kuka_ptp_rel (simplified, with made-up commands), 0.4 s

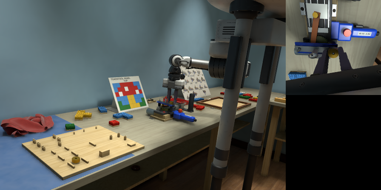R joints 82 86 -89 137 -92 93 125, 559 -77 109, 0 0 -100, -94 -34 0, 24. Torso joints 618. Base. Camera -254 925 397, 71 -68 -20, -68 -73 7

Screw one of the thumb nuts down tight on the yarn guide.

PTP_REL {A1 -0.29, A2 0.19, A3 0.03, A4 -0.06, A5 0.12, A6 0.22, A7 -0.18}
GRIP(39.4)
